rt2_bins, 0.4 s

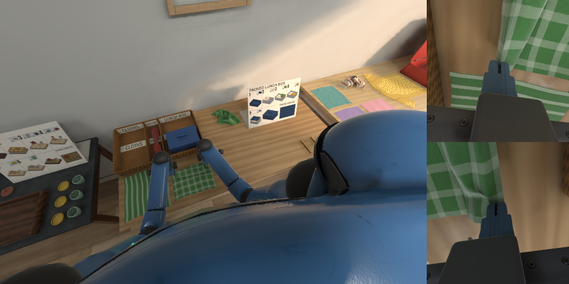R 450 -105 830, 8 0 -100, 100 -5 8, 1. L 457 104 826, 7 -1 -100, -100 5 -7, 2. Base. Camera 97 -24 1656, 49 -18 -85, -35 -94 0

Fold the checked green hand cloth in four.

0 98 130 115 126 114 128 255 101 130 116 127 114 128 255 128 128 128
